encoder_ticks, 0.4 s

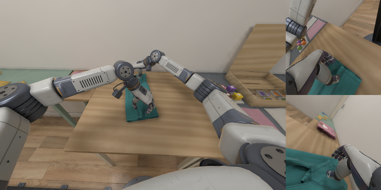R joints 67 34 -57 68 93 -54 -35, 712 -146 68, 16 23 -96, 56 78 28, 50, tips 15 14 124, 21 79 125, 4 79 125, -13 80 122, -28 82 109. L joints 88 8 -87 90 107 -71 -44, 422 -115 71, 7 12 -99, 53 83 14, 45, tips 15 -17 124, 21 -77 125, 4 -77 125, -13 -77 122, -27 -79 110. Torso joints 581. Base. Head -18 46. Camera 128 -25 494, 66 -21 -72, -31 -95 0
2811,2439,1400,2825,3104,1433,1653,50,15,14,124,21,79,125,4,79,125,-13,80,122,-28,82,109,3044,2144,1053,3075,3267,1246,1549,45,15,-17,124,21,-77,125,4,-77,125,-13,-77,122,-27,-79,110,581,0,0,2048,1843,2571

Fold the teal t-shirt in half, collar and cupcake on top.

2812,2438,1400,2823,3104,1433,1653,51,15,14,124,21,79,125,4,79,125,-13,80,122,-28,82,109,3043,2146,1053,3076,3267,1246,1548,46,15,-16,124,21,-77,125,4,-77,125,-13,-77,122,-27,-78,110,581,0,0,1940,1845,2572
